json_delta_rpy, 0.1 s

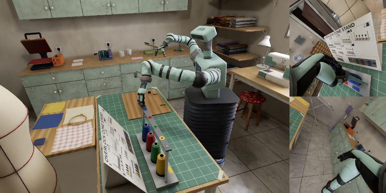R 401 -400 1141, 0 0 -100, 91 -42 0, 81, tips 13 -10 103, 18 89 104, 3 90 105. L 548 493 1119, 0 0 -100, -25 -97 0, 20, tips 13 -23 104, 20 -56 105, 6 -57 104. Base. Camera 488 1315 1607, 5 -88 -48, -100 -3 -4

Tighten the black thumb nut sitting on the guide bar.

{"right": {"position": {"x": -0.3, "y": 0.5, "z": 0.3}}, "left": {"position": {"x": 0.1, "y": 0.2, "z": -0.3}, "rotation": {"roll": 0.0, "pitch": 0.0, "yaw": -11.6}, "grip": 0.07, "middle": {"middle_x": 0.0, "middle_y": 1.1, "middle_z": 0.0}}}
